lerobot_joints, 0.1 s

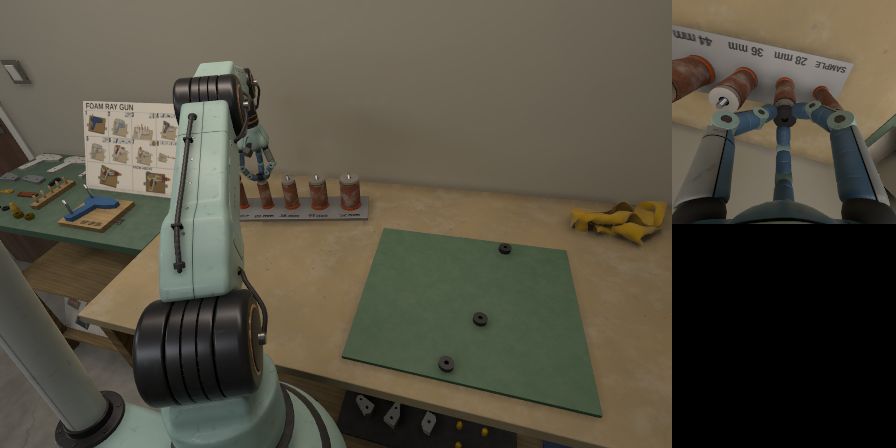R joints -25 55 47 -3 72 -57, 609 283 126, 1 0 -100, 13 99 0, 20, tips 0 -18 146, 17 9 146, -16 8 146. Torso joints 300. Base. Camera -204 -253 664, 73 29 -62, 30 -95 -9
{"j1.pos": -24.9, "j2.pos": 55.3, "j3.pos": 47.1, "j4.pos": -3.1, "j5.pos": 71.9, "j6.pos": -56.7, "grip.pos": 14, "thumb_x.pos": 0.0, "thumb_y.pos": -17.9, "thumb_z.pos": 145.9, "index_x.pos": 17.1, "index_y.pos": 8.8, "index_z.pos": 146.0, "middle_x.pos": -15.6, "middle_y.pos": 8.1, "middle_z.pos": 145.7, "t1.pos": 300.0, "forward.pos": 0.0, "left.pos": 0.0, "turn_left.pos": 0.0}

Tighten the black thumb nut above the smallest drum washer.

{"j1.pos": -24.9, "j2.pos": 55.2, "j3.pos": 47.2, "j4.pos": -3.1, "j5.pos": 71.5, "j6.pos": -29.7, "grip.pos": 4, "thumb_x.pos": 0.0, "thumb_y.pos": -2.9, "thumb_z.pos": 138.8, "index_x.pos": -2.9, "index_y.pos": -0.9, "index_z.pos": 134.2, "middle_x.pos": 3.0, "middle_y.pos": -1.5, "middle_z.pos": 134.8, "t1.pos": 300.1, "forward.pos": 0.0, "left.pos": -0.2, "turn_left.pos": 0.0}
